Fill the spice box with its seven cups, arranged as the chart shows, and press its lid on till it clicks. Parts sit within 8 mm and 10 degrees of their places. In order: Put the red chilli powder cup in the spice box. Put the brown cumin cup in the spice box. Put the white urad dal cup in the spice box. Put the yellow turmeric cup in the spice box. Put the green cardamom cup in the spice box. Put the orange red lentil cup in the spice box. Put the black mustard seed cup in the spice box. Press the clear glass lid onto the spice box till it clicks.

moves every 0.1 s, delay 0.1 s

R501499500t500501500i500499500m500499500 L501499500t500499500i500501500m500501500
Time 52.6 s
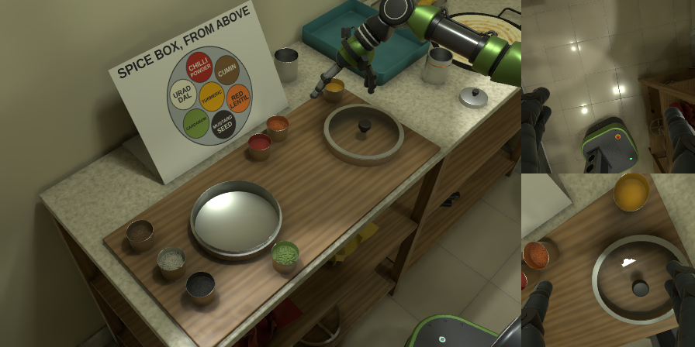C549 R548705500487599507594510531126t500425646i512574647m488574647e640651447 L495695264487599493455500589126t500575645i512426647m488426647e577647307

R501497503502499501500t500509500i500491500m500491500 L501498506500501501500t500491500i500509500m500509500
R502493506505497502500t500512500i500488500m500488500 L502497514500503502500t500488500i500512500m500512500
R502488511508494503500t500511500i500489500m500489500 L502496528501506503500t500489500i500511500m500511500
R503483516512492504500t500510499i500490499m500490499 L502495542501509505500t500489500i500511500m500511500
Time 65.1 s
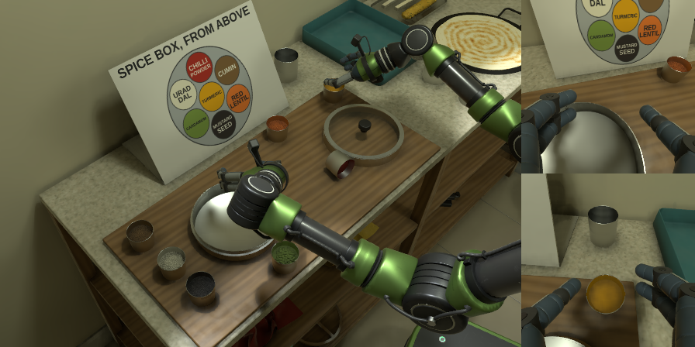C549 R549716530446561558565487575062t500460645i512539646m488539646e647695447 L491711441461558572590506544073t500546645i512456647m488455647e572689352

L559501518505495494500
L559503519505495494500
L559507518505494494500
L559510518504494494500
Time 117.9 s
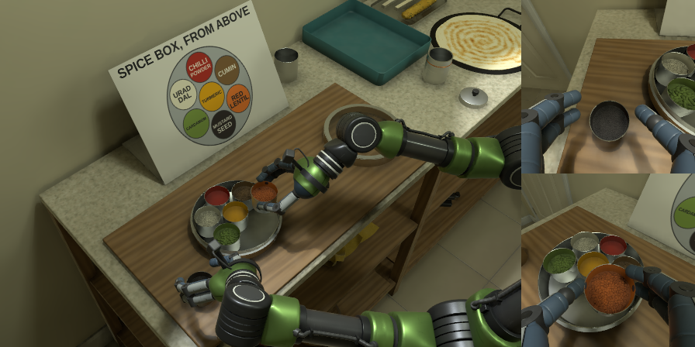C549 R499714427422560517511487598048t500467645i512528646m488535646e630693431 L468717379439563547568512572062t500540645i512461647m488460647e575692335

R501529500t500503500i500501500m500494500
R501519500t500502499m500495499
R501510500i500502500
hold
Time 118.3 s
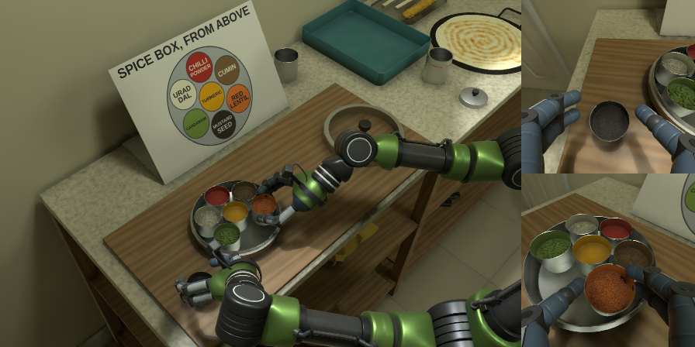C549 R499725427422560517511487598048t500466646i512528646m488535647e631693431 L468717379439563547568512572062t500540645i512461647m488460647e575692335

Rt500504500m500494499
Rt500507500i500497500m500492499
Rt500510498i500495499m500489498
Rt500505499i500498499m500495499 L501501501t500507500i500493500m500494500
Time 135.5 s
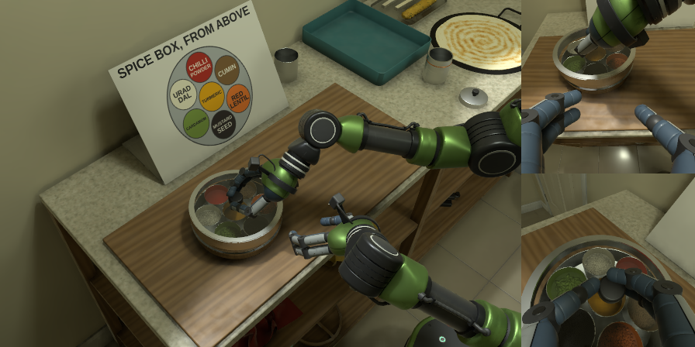C549 R484714423423563510495480598015t500483644i512507643m488523648e612683432 L522706396446564555577512562062t500540645i512462647m488460647e616698330

Rt500508497i500501501m500483495
hold
Rm500484495
Rt500508498i500501500
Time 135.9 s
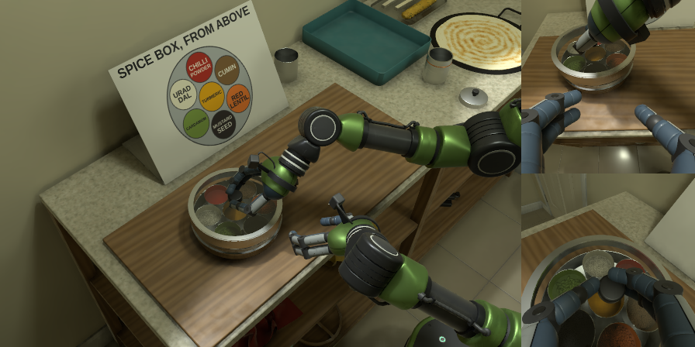C549 R484713423423563510495480598016t500483644i512509644m488523648e612683432 L522706396446564555577512562062t500540645i512462647m488460647e616698330

Rt500507498m500485495
Ri500502500
R502498500m500486496
Rt500507498i500501501m500487496
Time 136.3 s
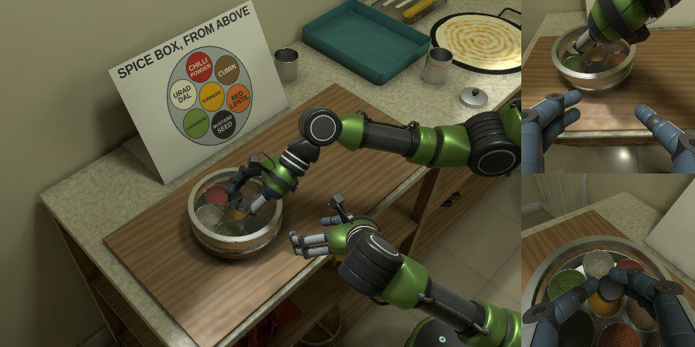C549 R484713423423563510495480598017t500482645i512509644m488523648e612683432 L522706397446564555577512562062t500540645i512462647m488460647e616698330

Rm500486496
Rt500508497m500486495
Rt500509497i500499499
Rt500508498m500487496
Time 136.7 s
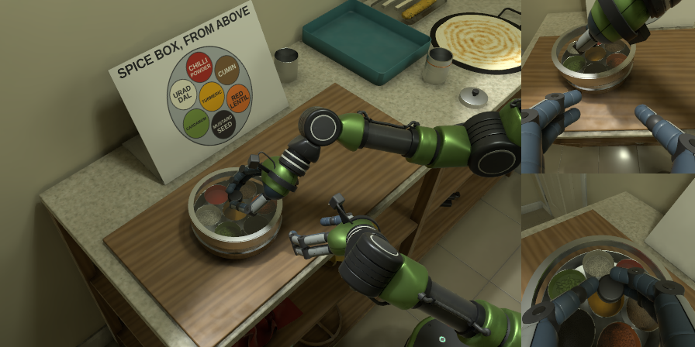C549 R484712423423563510495480598018t500482645i512511645m488522648e612683432 L522706397446564555577512562062t500540645i512462647m488460647e616698330

R502501501t500507498i500501500
R502506501i500501501
R503510501
R502512500t500507498
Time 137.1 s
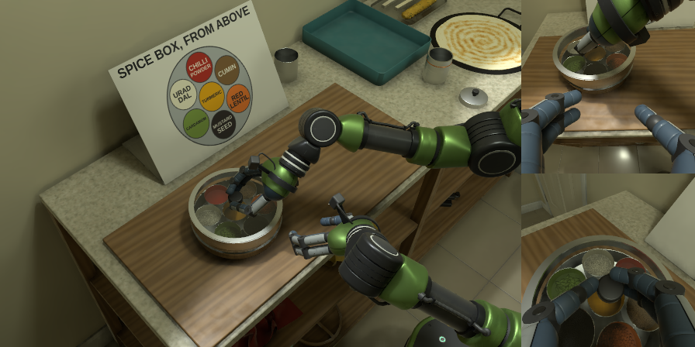C549 R484714424423563510495480598018t500481645i512511644m488522647e612683432 L522706396446564555577512562062t500540645i512462647m488460647e616698330

R502511500
R502511500t500506498i500501500m500489497
R502510500t500505498i500502500
R502512500t500504499m500490497
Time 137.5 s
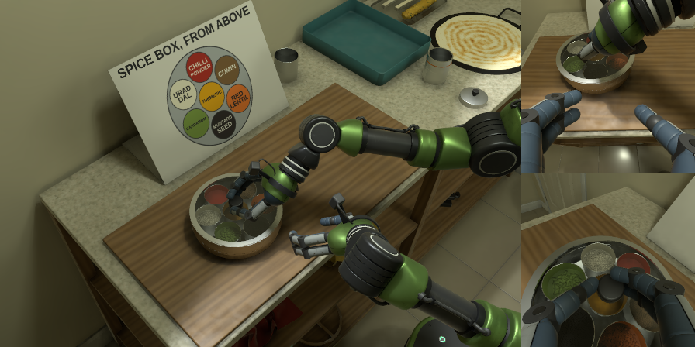C549 R484718424423563510495480598018t500481645i512511645m488522647e612684432 L522706397446564555577512562062t500540645i512462647m488460647e616698330

R502514500m500489497
R502517500t500507498i500498500m500486496
R502517500t500511496i500496499m500483495
R503516500t500512495i500494498
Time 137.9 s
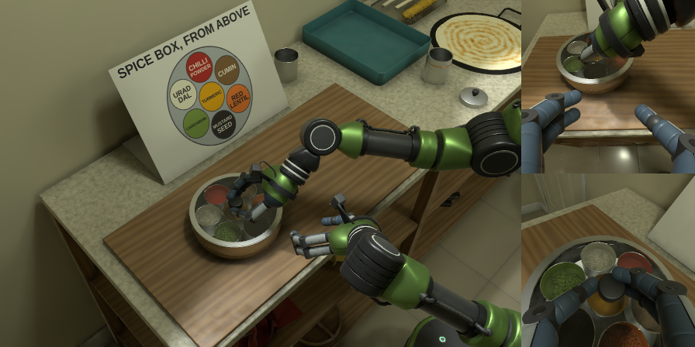C549 R484719424422562510496479598019t500482645i512513644m488523647e612684432 L522706396446564555577512562062t500540645i512462647m488460647e616698330

R503514500t500513495
R503509500t500513495i500493498m500482495
R503505500t500515494i500492498m500480494
R503500500t500516494i500491498
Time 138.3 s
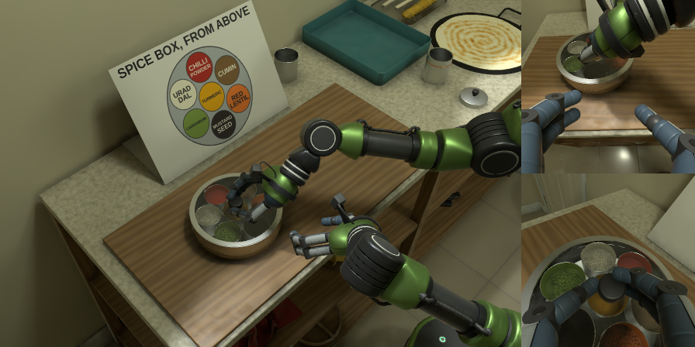C549 R484719424422562510496479598018t500483644i512513644m488523647e612684431 L522706396446564555577512562062t500540645i512462647m488460647e616698331

R503496500
R503492500t500515494i500494498
R503490500t500514495i500497499m500482495
Rt500512495i500499499m500483495
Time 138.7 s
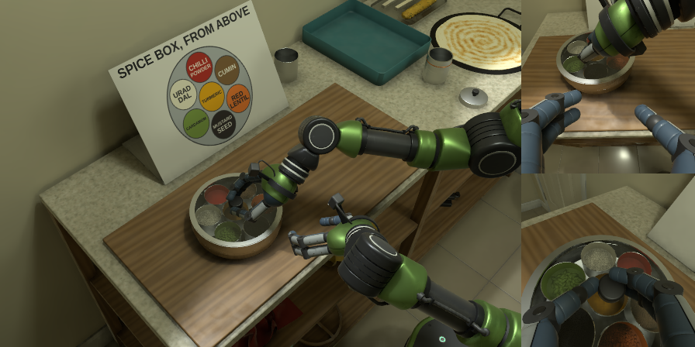C549 R484718424423564510495479598017t500482645i512509644m488523648e612684431 L521706397446564555577512562062t500540645i512462647m488460647e616698330

Rt500510497i500501500m500485496
Rt500507498i500503501m500487496
Rt500506498i500503501
Rt500505498m500488496
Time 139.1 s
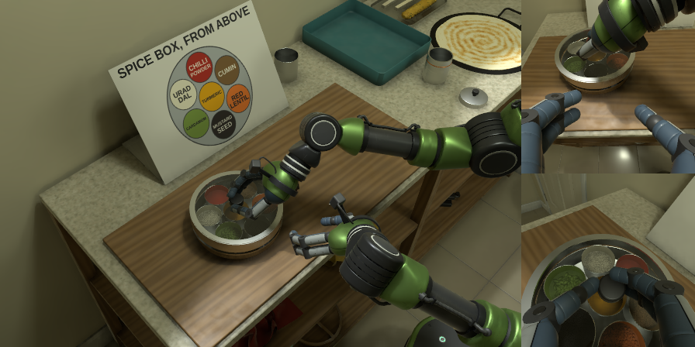C549 R484716424423563510495480598018t500482645i512511644m488523648e612684431 L522706396446564555577512562062t500540645i512462647m488460647e616698330

Rm500489497
R501498500t500505498
R502494500t500508498i500499500m500488497
R502490500t500509497i500498499m500487496
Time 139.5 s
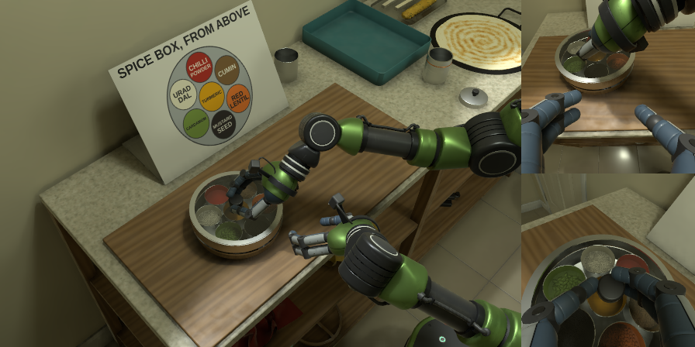C549 R484716424423563510495480598019t500481645i512512645m488523648e612684432 L522706397446564555577512562062t500540645i512462647m488460647e616698330

R502488500t500510497
R501488500t500509497
R501491500t500508497m500488496
Rt500507498i500501501
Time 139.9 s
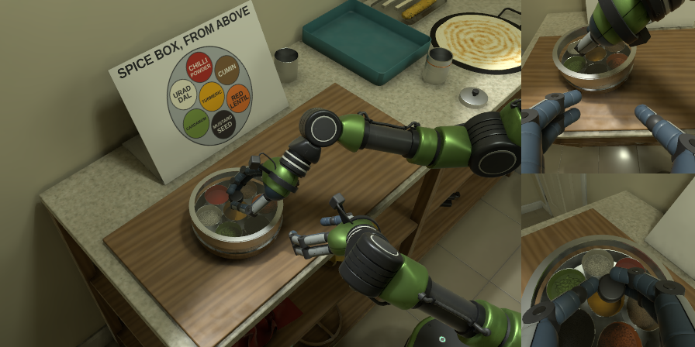C549 R484713424423563510495480598018t500482645i512511644m488523648e612684432 L522706396446564555577512562062t500540645i512462647m488460647e616698330

Rt500506498m500488497
hold
Ri500501500m500489497
Rt500505498i500501500m500490497
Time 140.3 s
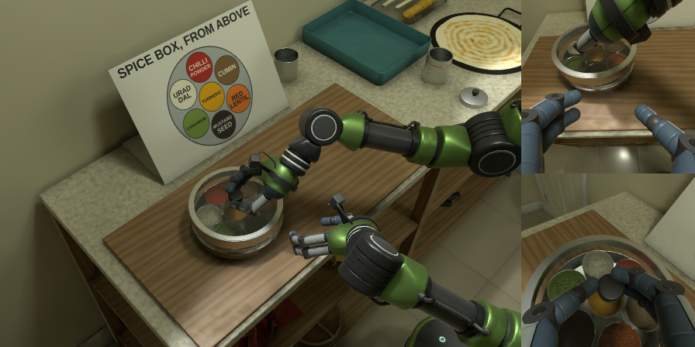C549 R484712424423563510495480598019t500482645i512512645m488523648e612684432 L522706397446564555577512562062t500540645i512462647m488460647e616698330

R502504500i500502500
R503509500t500504498
R503513500t500507498i500499500m500489497
R502512500t500509497i500497499m500488496
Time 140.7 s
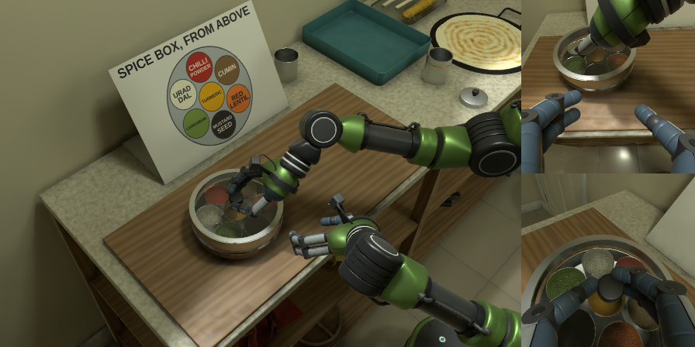C549 R484715424423564510495480598020t500481645i512513645m488523648e612684432 L522706396446564555577512562062t500540645i512462647m488460647e616698330

R501512500t500513495i500495498m500485495
R502511500
R502511500t500510496i500498499
R503513500t500509497i500499500
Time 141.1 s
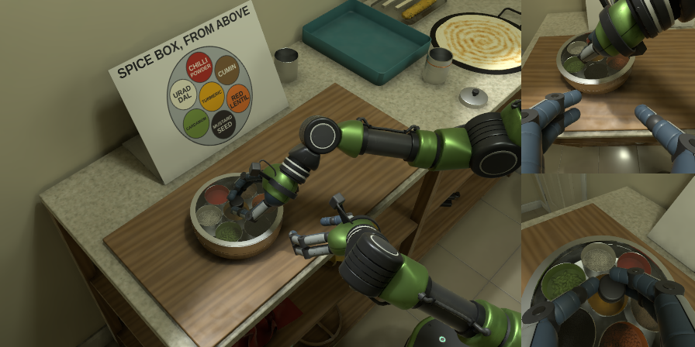C549 R484718423423563510496479598017t500483644i512510644m488523648e613684431 L522706396446564555577512562062t500540645i512462647m488460647e616698330

R503516500t500510497i500498500m500483495
R503519500t500512496i500496499m500481494
hold
R503517501m500481495
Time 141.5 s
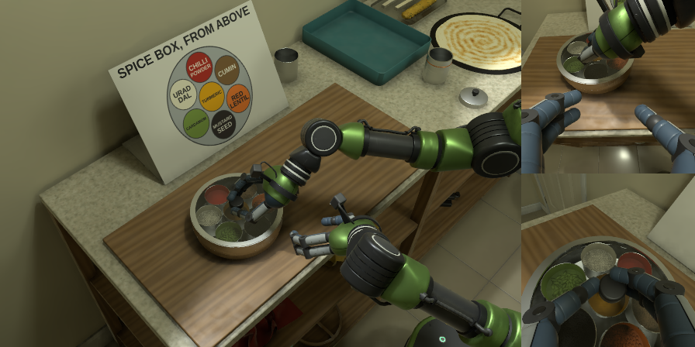C549 R484719423422561510496479598017t500483644i512510644m488524648e613684431 L522706396446564555577512562062t500540645i512462647m488460647e616698330

R503513501
R503509501
R503504501
R503499501
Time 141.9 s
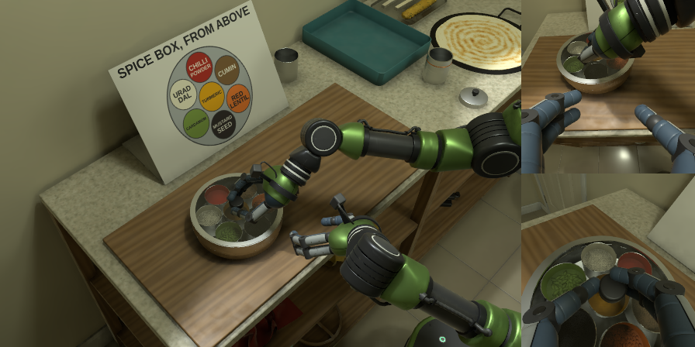C549 R484719423422562510496479598017t500484644i512511644m488524648e613684431 L522706396446564555577512562062t500540645i512462647m488460647e616698331

R503494501
R503491500t500511496i500497499m500483495
R503491500t500510496i500499499m500484495
Rt500508497i500501500m500486496
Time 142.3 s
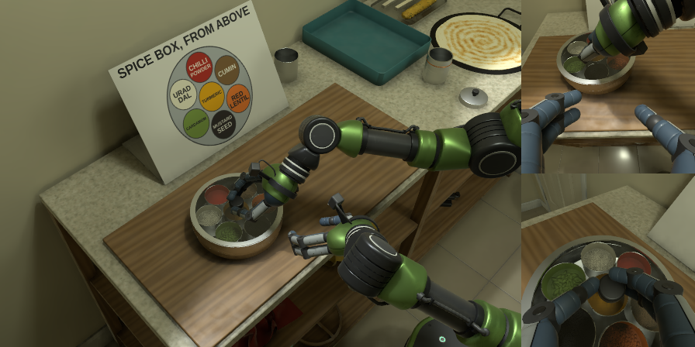C549 R484718424424564510495479598017t500483644i512509644m488523648e613684431 L521706397446564555577512562062t500540645i512462647m488460647e616698331

R502492500t500507498i500503501m500488497
Rt500506498
Rt500505499m500489497
Rt500504499m500492498 Lt500504500i500495500m500497500
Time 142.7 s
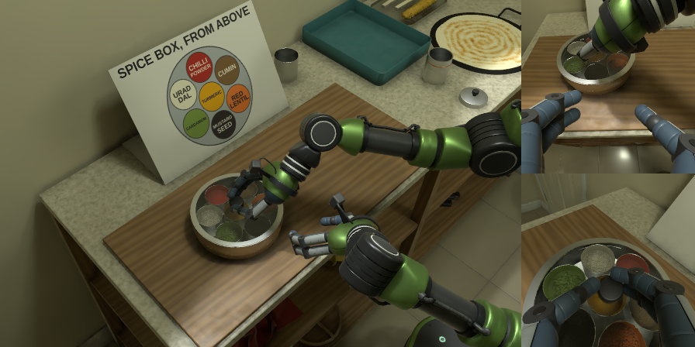C549 R484716424423563510495480598017t500482644i512511645m488523648e613684431 L522706397446564555577512562062t500540645i512462647m488460647e616698330

Rt500501500i500499500m500498500 Lt500513500i500487500m500488500
Rt500499500i500500499m500501500 Lt500521500i500479500m500480500
Rt500498500i500502500m500502500 Lt500523500i500475499m500475499
R502498500t500497500i500504500m500504500 Lt500522500i500479500m500479500
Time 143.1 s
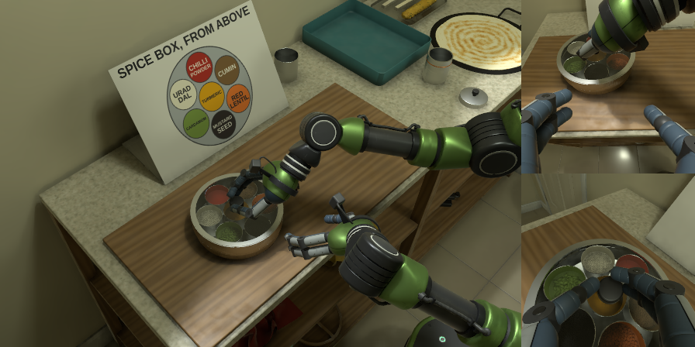C549 R484716424423563510495480598019t500481645i512511644m488524649e613684432 L522706397446564555577512562091t500555646i512447647m488447647e616698330

R502492500t500496499i500505500m500504499 Li500486500m500486500
R502484500t500488500i500516501m500510498 Lt500510500i500491500m500491500
R504472501t500480501i500524502m500516499
R509463504499500500500t500473501i500530502m500522499
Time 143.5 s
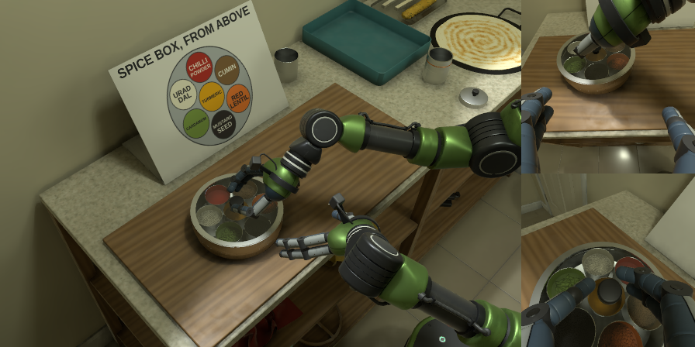C549 R484714423423563510495480598029t500477644i512517645m488528648e612684431 L522706396446564555577512562126t500573646i512428647m488428647e616698330

R522461510498499500500t500471500i500531501m500525499
R536464515497498500500t500471500i500530500m500527499
R547469520497498499500t500475500i500530499m500527499
R551472521496498499500i500520499
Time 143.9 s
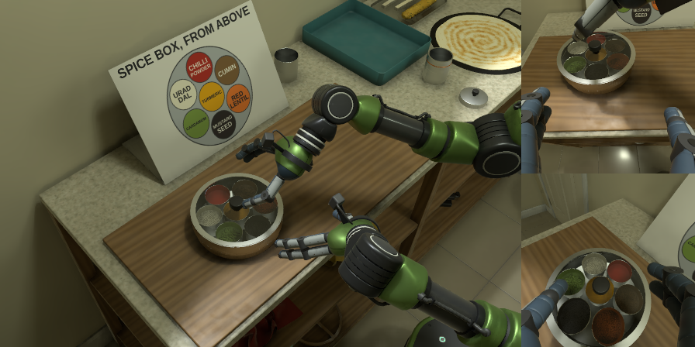C549 R492700427423564507494482598102t500439646i512557647m488560647e616686433 L522706396446564555577512562126t500575646i512426647m488426647e616698330

R550475521496498499500t500490499i500512499
R546477519496498500500
R537482516
R527487512498499500500t500499500
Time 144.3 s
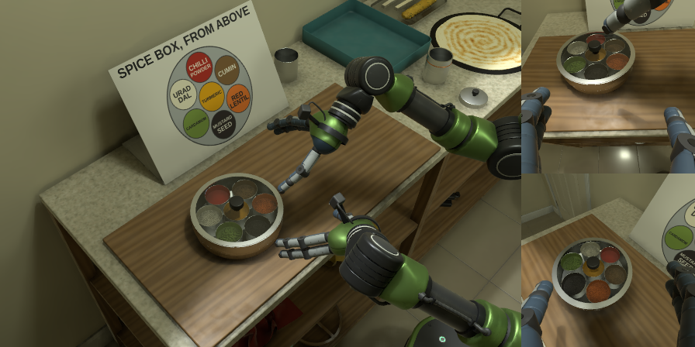C549 R509691433423564502492487599126t500426645i512574646m488574646e626690435 L522706397446564555577512562126t500575646i512426647m488426647e616698330

R515493506
R507497502
hold
hold
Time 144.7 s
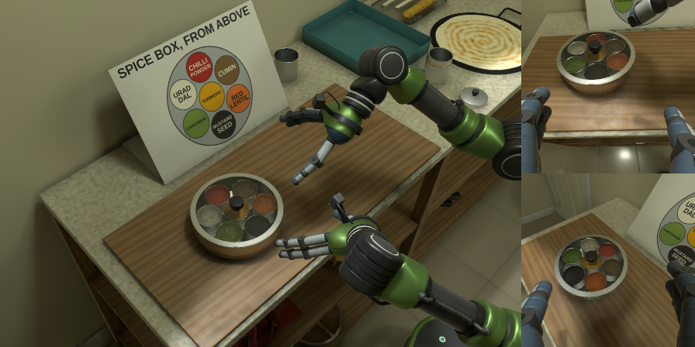C549 R514689435423564501491488599126t500425645i512574646m488574646e629692436 L522706397446564555577512562126t500575646i512426647m488426647e616698330

hold
hold
hold
hold
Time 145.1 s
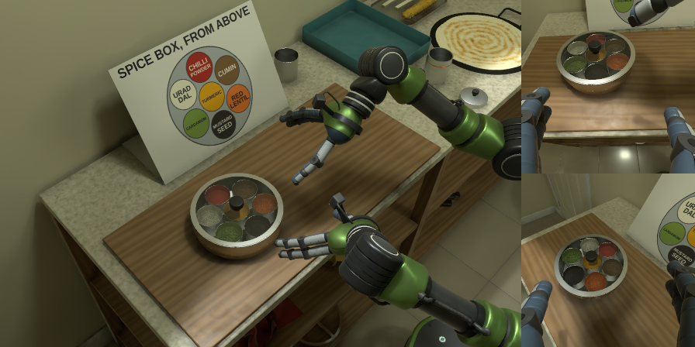C549 R514689435423564501491488599126t500425645i512574646m488574646e629692436 L522706397446564555577512562126t500575646i512426647m488426647e616698330

hold
hold
hold
hold
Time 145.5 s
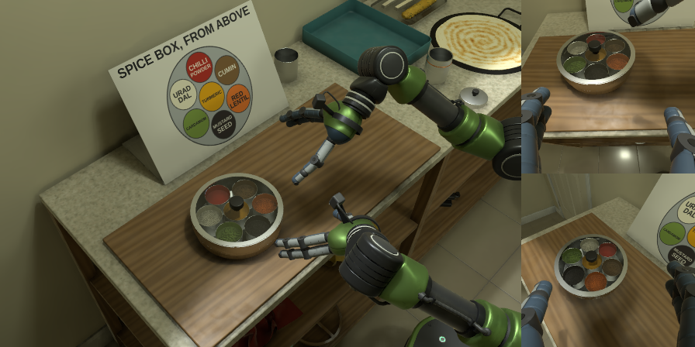C549 R514689435423564501491488599126t500425645i512574646m488574646e629692436 L522706397446564555577512562126t500575646i512426647m488426647e616698330

done
